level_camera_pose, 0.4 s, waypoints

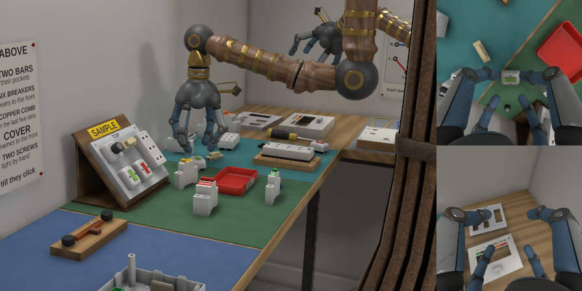R 325 294 2126, -53 69 48, 84 51 20, 109, tips 0 -64 179, 64 0 179, 0 65 179, -64 0 179. L -47 451 1573, -1 100 0, 87 1 -49, 67, tips 0 43 178, 43 0 179, 0 -44 179, -43 0 179. Camera 526, 1 28 96, 100 -3 0
R581574781447569548584551520109t500500500i500500500m500500500r500500500 L488613643499600500587501451067t500500500i500500500m500500500r500500500

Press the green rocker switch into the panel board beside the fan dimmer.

Rt500499500i501500501m500500501r499500501 L488617643500600499587500451067
